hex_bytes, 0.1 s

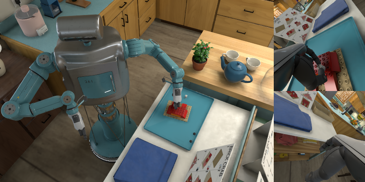R -367 1147 639, 0 100 0, 35 0 -94, 54, tips 15 0 124, 16 95 125, 6 43 74. L 183 1263 875, 0 100 -3, -5 3 100, 4, tips 18 -33 107, 20 -58 108, 6 -45 64. Base. Camera 2130, -4 78 62, 100 6 0

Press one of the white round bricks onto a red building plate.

8008008008008008006D68008008008008008008008008007FE801814800800800FFF800800800800800800800800800800800800
